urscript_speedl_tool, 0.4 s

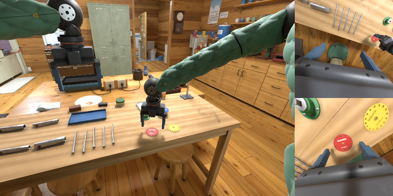R 29 431 568, 0 100 0, 98 0 -18, 94. L -227 164 441, 0 100 0, 92 0 39, 110. Camera 478, 0 44 90, 100 0 0

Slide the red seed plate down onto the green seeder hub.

speedl(in_tool([-0.002, -0.006, 0.033, -0.02, 0.01, 0.03]), a=5) # right
rq_move(37) # right
speedl(in_tool([-0.002, -0.003, -0.001, 0.00, 0.00, 0.00]), a=5) # left
rq_move(0) # left
